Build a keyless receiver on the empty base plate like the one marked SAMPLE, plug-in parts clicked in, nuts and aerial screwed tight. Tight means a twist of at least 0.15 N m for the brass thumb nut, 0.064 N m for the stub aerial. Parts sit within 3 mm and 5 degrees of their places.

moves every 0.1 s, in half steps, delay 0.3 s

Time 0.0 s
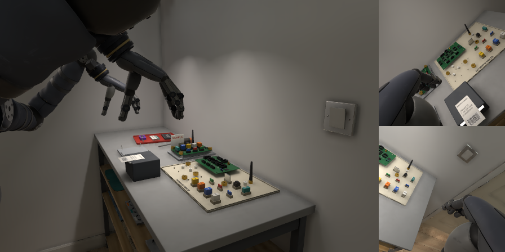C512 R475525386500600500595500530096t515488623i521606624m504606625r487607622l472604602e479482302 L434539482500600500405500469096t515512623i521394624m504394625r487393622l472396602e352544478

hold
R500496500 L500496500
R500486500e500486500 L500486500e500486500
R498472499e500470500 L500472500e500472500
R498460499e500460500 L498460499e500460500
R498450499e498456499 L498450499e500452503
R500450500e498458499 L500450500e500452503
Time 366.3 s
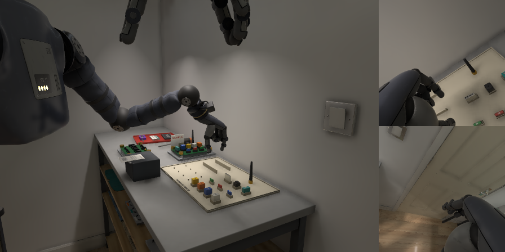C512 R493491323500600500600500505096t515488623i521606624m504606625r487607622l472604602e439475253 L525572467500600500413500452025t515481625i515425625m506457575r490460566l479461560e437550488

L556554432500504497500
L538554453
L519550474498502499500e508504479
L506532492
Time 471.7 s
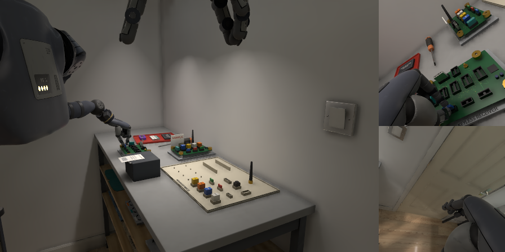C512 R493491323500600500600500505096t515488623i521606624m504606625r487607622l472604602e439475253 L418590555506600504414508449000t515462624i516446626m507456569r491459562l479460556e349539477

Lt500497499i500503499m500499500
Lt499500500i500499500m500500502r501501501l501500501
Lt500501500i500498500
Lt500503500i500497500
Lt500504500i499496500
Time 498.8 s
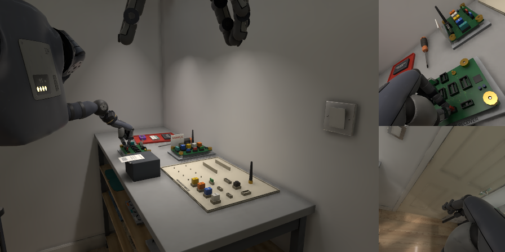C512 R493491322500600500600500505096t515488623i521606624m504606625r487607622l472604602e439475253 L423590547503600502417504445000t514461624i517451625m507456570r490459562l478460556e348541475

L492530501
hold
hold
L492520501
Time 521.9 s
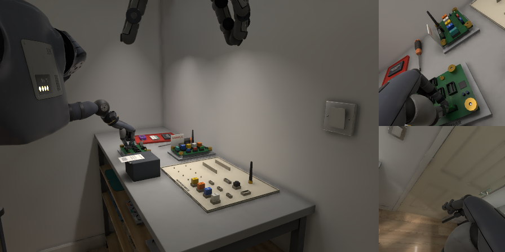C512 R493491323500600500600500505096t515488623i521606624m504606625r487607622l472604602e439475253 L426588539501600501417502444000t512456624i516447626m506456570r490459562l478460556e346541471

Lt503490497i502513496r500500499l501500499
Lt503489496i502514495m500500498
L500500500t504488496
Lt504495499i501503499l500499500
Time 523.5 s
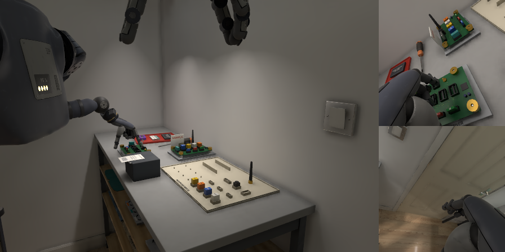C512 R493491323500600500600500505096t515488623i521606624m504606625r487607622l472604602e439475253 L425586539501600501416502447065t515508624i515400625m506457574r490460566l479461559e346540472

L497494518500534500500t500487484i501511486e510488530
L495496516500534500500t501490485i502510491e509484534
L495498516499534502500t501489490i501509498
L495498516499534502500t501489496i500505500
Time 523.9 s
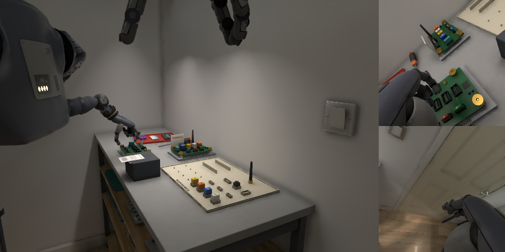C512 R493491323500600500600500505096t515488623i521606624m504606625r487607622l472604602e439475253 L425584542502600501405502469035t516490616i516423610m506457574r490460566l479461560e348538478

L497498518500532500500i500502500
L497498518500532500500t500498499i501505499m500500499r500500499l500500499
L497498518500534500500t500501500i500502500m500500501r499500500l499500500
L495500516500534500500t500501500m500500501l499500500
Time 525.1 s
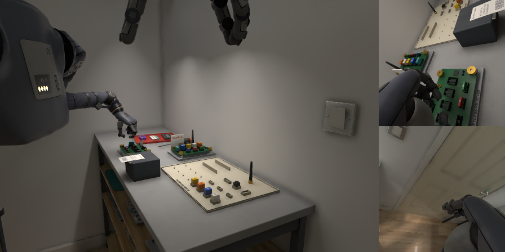C512 R493491323500600500600500505096t515488623i521606624m504606625r487607622l472604602e439475253 L422584553501600500410501544014t517474606i517433608m506457574r490460566l479461559e362530500

L495506516500534500500
L495506516500534500500e539472535
L498508516500532500500e540470533
L495512516502532501500
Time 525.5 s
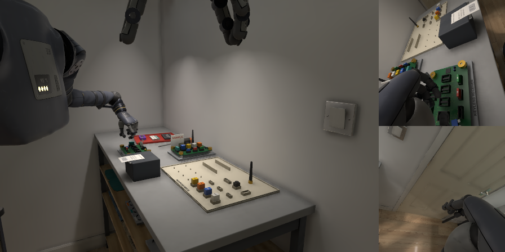C512 R493491323500600500600500505096t515488623i521606624m504606625r487607622l472604602e439475253 L421585557500600500425500566014t517474607i517432608m506457574r490460566l479461559e370526508

L496516515502530501500
L498522513500528500500
L498518509500520500500
L499508504
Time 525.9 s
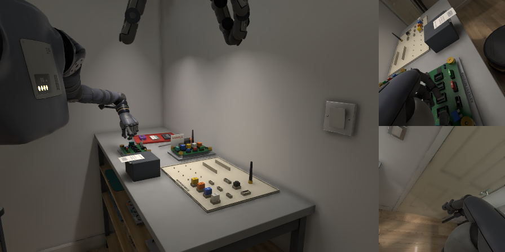C512 R493491323500600500600500505096t515488623i521606624m504606625r487607622l472604602e439475253 L420587560500600500441500581014t517474607i517432608m506457574r490460566l479461559e377522513

hold
hold
L500500500
L500512500
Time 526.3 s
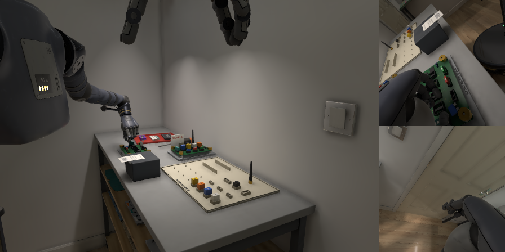C512 R493491323500600500600500505096t515488623i521606624m504606625r487607622l472604602e439475253 L420591561500600500451500587014t517474607i517432608m506457574r490460566l479461559e384521516

L499526502
L497528500
L500524500
L500520500
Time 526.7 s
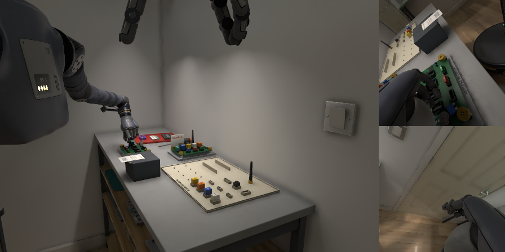C512 R493491323500600500600500505096t515488623i521606624m504606625r487607622l472604602e439475253 L419593562500600500450500587014t517474607i517432608m506457574r490460566l479461559e386522515

L500516500
hold
L500504500
hold
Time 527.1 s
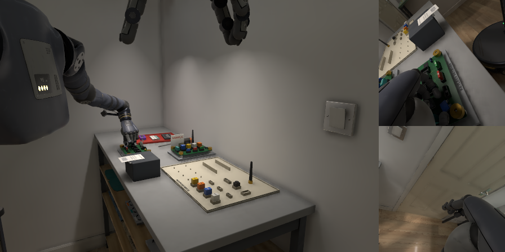C512 R493491323500600500600500505096t515488623i521606624m504606625r487607622l472604602e439475253 L419598562500600500451500587014t517474607i517432608m506457574r490460566l479461559e389524515

Lt501495500i501505500
hold
Li501505500
Li500505500
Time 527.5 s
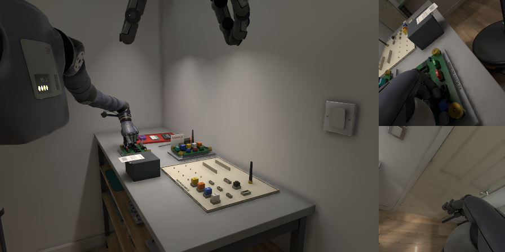C512 R493491323500600500600500505096t515488623i521606624m504606625r487607622l472604602e439475253 L419598562500600500451500587013t517473607i517433608m506457574r490460566l479461559e390524515

Lt500499500i500505500
Li500503500
Lt500500498i500502498m500500499
Lt501497497i501503497m500500497r500500497l500500498
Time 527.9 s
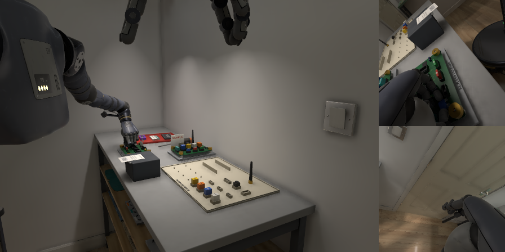C512 R493491323500600500600500505096t515488623i521606624m504606625r487607622l472604602e439475253 L419598562500600500450500587006t518469607i518439608m506457574r490460566l479461559e390524515

Lt501495497i501505497
Lm500500497r500500497l501500497
Lt500494497i501507497m500500497r500500497
Lm500500497r500500497l501499498
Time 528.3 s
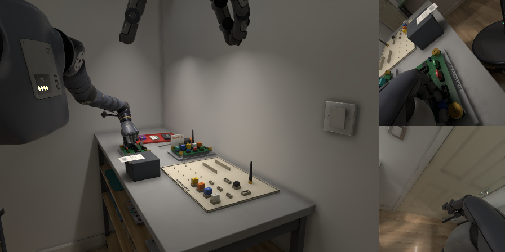C512 R493491323500600500600500505096t515488623i521606624m504606625r487607622l472604602e439475253 L419598562500600500450500587006t518469606i518439607m507457572r490460564l479461558e390524515

Lm500500497r500500497l500500498
hold
Lm500500497r500499497l500500498
L500498500
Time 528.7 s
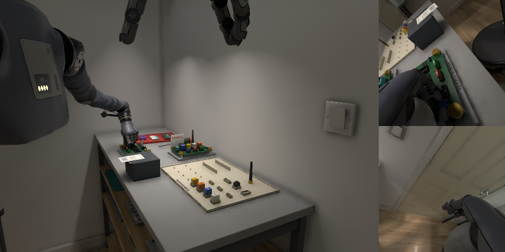C512 R493491323500600500600500505096t515488623i521606624m504606625r487607622l472604602e439475253 L419598562500600500450500587006t518469607i518439608m507457568r490460561l479460555e390524515

L498494499m500500497r500499498l500499498
L500488500
L500486500t499495497m500499498r500499498l500499498
L500484500
L500482500
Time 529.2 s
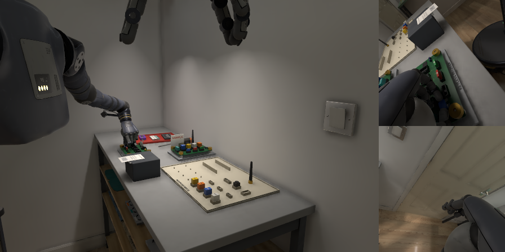C512 R493491323500600500600500505096t515488623i521606624m504606625r487607622l472604602e439475253 L419597562500600500450500587006t518469607i518439608m507456565r490459558l479460553e389524515

L500482500m500499499r499499499l500499499
L500484500
L500488497
hold
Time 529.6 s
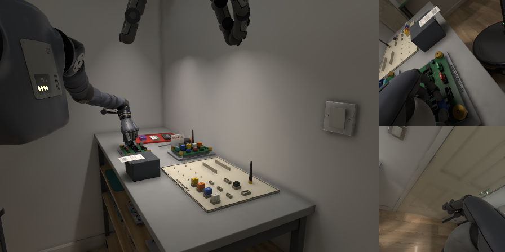C512 R493491323500600500600500505096t515488623i521606624m504606625r487607622l472604602e439475253 L419594562500600500451500587006t518469607i518439608m507455563r490458556l478459551e386522515

hold
hold
L519492482
L539484462
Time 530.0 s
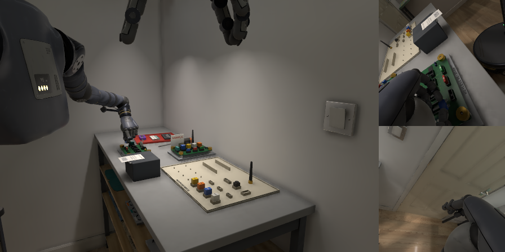C512 R493491323500600500600500505096t515488623i521606624m504606625r487607622l472604602e439475253 L419592561500600500450500587007t518469607i518439608m507455563r490457555l478458551e385522515

L553484443e462506487
L566490429
L572494424
L574496426
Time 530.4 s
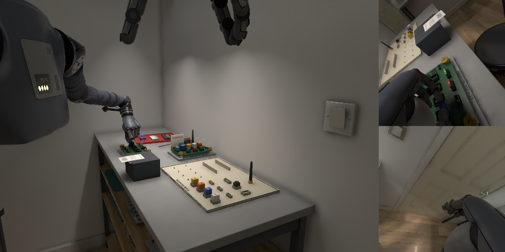C512 R493491323500600500600500505096t515488623i521606624m504606625r487607622l472604602e439475253 L424590557500600500451500587007t518469607i518439608m507455563r490457555l478458550e381523514

L574498426
L574500426
L574500426
L574502426e520508503
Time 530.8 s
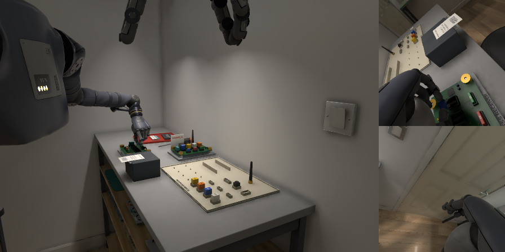C512 R493491323500600500600500505096t515488623i521606624m504606625r487607622l472604602e439475253 L441589540500600501451499587007t518469607i518439608m507455563r490457555l478458550e377527510

L574504426
L574504426
L574506426
L573506427
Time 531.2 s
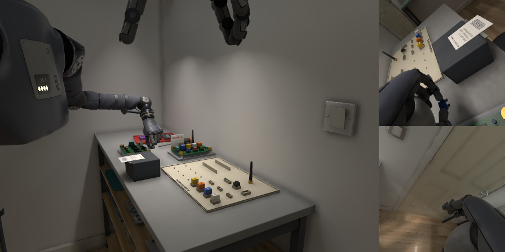C512 R493491323500600500600500505096t515488623i521606624m504606625r487607622l472604602e439475253 L456589525500600501451499587007t518469607i518439608m507455563r490457555l478458550e380529510

L573508427
L573510427
L571514426
L572518429
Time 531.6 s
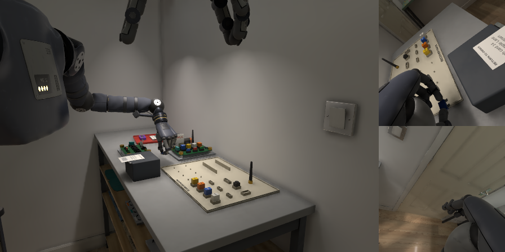C512 R493491323500600500600500505096t515488623i521606624m504606625r487607622l472604602e439475253 L474590507500600500451499587007t518469607i518439608m507455563r490457555l478458550e392533511

L572522429
L566528432
L549534449
L529534469
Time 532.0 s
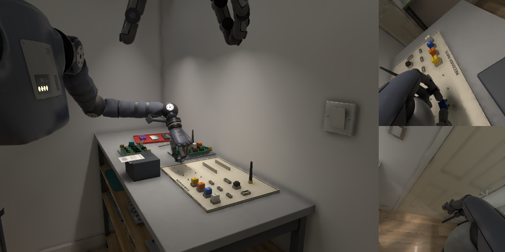C512 R493491323500600500600500505096t515488623i521606624m504606625r487607622l472604602e439475253 L490594491500600500451500587007t518469607i518439608m507455563r490457555l478458550e405540507

L512520487
hold
hold
hold
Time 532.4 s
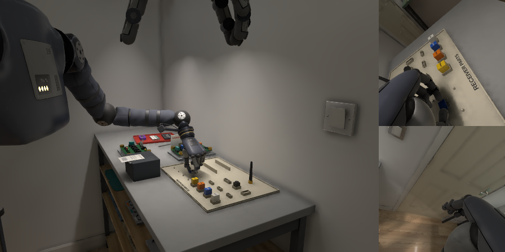C512 R493491323500600500600500505096t515488623i521606624m504606625r487607622l472604602e439475253 L500601481500600500451500587007t518469607i518439608m507455563r490457555l478458550e413546502

L498506499
L498512499
L498512499
L500508500t500496498i501506498
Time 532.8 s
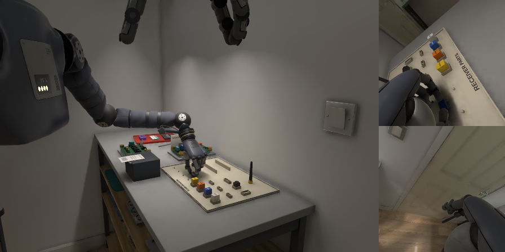C512 R493491323500600500600500505096t515488623i521606624m504606625r487607622l472604602e439475253 L500601481500600500450500587007t518469607i518439608m507455563r490457555l478458550e413546502

Lt500499499i500502499
Lt500501500i500499500
Lt500502500i500498500
Lt500504500i500496500
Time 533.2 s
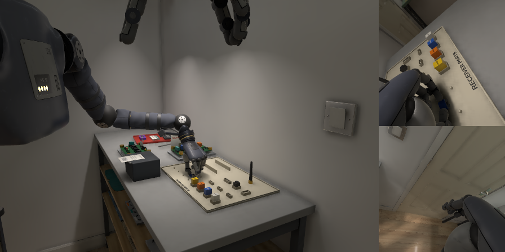C512 R493491323500600500600500505096t515488623i521606624m504606625r487607622l472604602e439475253 L500603481500600500450500587007t518469607i518439608m507455563r490457555l478458550e413546501

Lt499506500i499493500m500501504r500502502l500501501
Lm500501506r500502506l501502505
Lm500500506r500501505l501501504
Lm500500506r500500503l501501506
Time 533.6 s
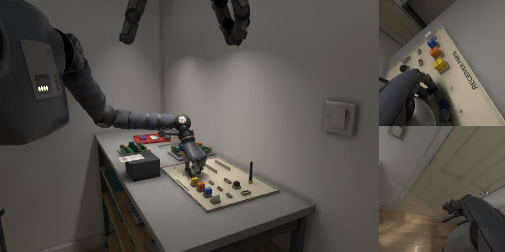C512 R493491323500600500600500505096t515488623i521606624m504606625r487607622l472604602e439475253 L500603481500600500450500587010t518471607i518437608m507455563r490457555l478458550e413546501

Lt500499500m500501505r500500505
Lm500501504l500501504
Lr500500504l500500502
Lm500500501r500500502
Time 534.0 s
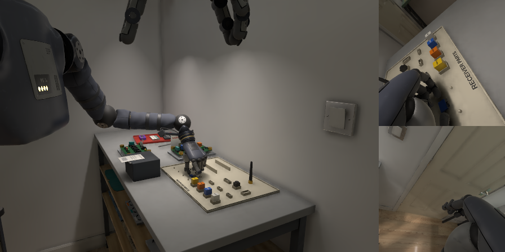C512 R493491323500600500600500505096t515488623i521606624m504606625r487607622l472604602e439475253 L500603481500600500450500587017t517475607i517431608m507456571r490459561l479460556e413546501

L500498500
L500492500l501500500
L500484500
L500474500
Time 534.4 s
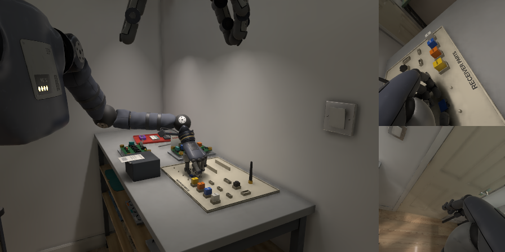C512 R493491323500600500600500505096t515488623i521606624m504606625r487607622l472604602e439475253 L500603481500600500450500587015t517474607i517431608m507457574r490460566l478460559e413546501

L500470500
L500480500
hold
L500498500
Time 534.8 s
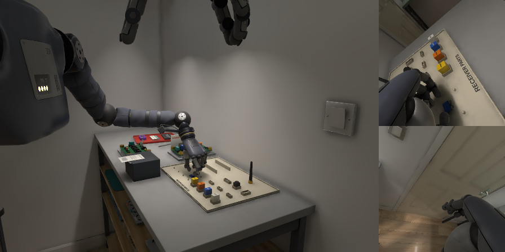C512 R493491323500600500600500505096t515488623i521606624m504606625r487607622l472604602e439475253 L500598481500600500450500587015t517474607i517431608m507457574r490460566l479461559e412545503

hold
L500498500498498503500
L503496502493498512500
L509492504487500523500
L512492507483500530500
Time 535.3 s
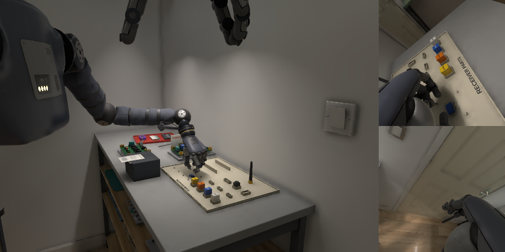C512 R493491323500600500600500505096t515488623i521606624m504606625r487607622l472604602e439475253 L500597481499600499450500587015t517474607i517431608m507457574r490460566l479461559e413544503

L512496507481498531500
L512502504484498531500
L511502506484498531500
L511504506483498530500
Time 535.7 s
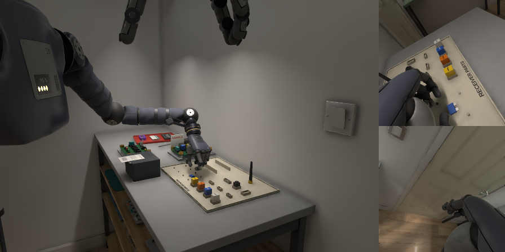C512 R493491323500600500600500505096t515488623i521606624m504606625r487607622l472604602e439475253 L501596482479597487449500586015t517474607i517431608m507457574r490460566l479461559e424544501

L511508506485498526500
L506506502491500516500
hold
hold
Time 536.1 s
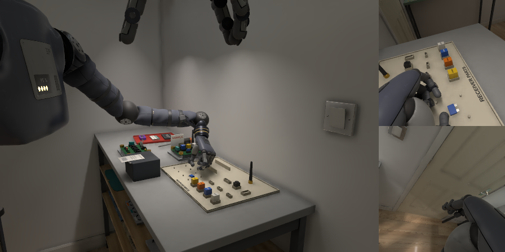C512 R493491323500600500600500505096t515488623i521606624m504606625r487607622l472604602e439475253 L503597483459588475448500585015t517474607i517431608m507457574r490460566l479461559e439542496

hold
hold
L494512498502498501500
L489524494
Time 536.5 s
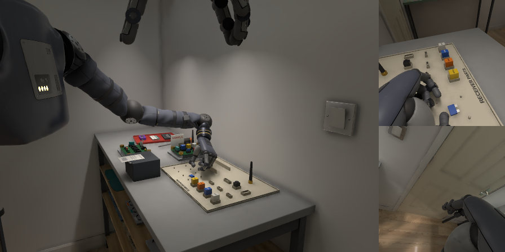C512 R493491323500600500600500505096t515488623i521606624m504606625r487607622l472604602e439475253 L503597483457587474448500586015t517474607i517431608m507457574r490460566l479461559e441541495

L486526492
L488522493
L489518494
L494512495
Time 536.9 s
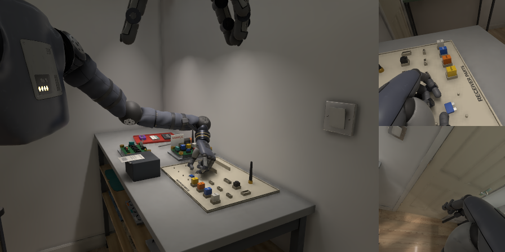C512 R493491323500600500600500505096t515488623i521606624m504606625r487607622l472604602e439475253 L501601482457586474447499585015t517474607i517431608m507457574r490460566l479461559e439543495

L497508498
hold
L500500500
Lt501496500i501504500
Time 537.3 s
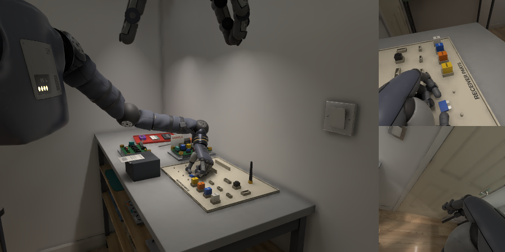C512 R493491323500600500600500505096t515488623i521606624m504606625r487607622l472604602e439475253 L499603481457587474447500585015t517474607i517431608m507457574r490460566l479461559e437544495

Li501505500
Lt501496500i501505500
Li500505500
Lt500498500i500505500
Lt500498500i501505500
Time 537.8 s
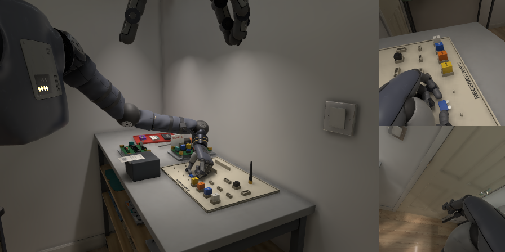C512 R493491323500600500600500505096t515488623i521606624m504606625r487607622l472604602e439475253 L499604481457587474447499585009t518471607i518436608m507457574r490460566l479461559e437544495

Lt500499500i500501500
Lt500499498i500502498r500500499
Lt500496497i501505497m500500497r500500497l500500498
Lt500494497i501507496
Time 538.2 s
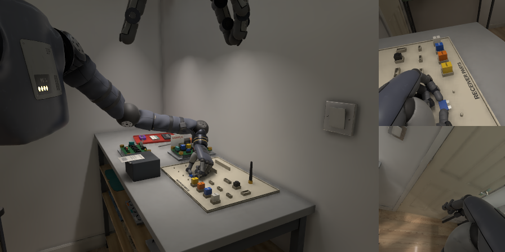C512 R493491323500600500600500505096t515488623i521606624m504606625r487607622l472604602e439475253 L499604481457587474447500585006t518469607i518440609m507457574r490460566l479461559e437544495

Lm500500497r500500497l501500497
Lt500497498i501505498m500500497r500500497
Lt500499498i501503498m500500497l501500498
Lm500500497r500500497l500500498
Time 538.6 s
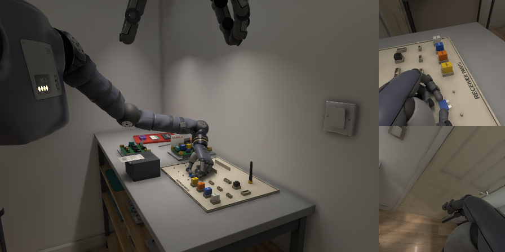C512 R493491323500600500600500505096t515488623i521606624m504606625r487607622l472604602e439475253 L499604481457587474447500585006t518469606i518439608m507456571r490460563l479460557e437544495

Lm500500497l500500498
Lt499499499r500499498l500499498
hold
hold
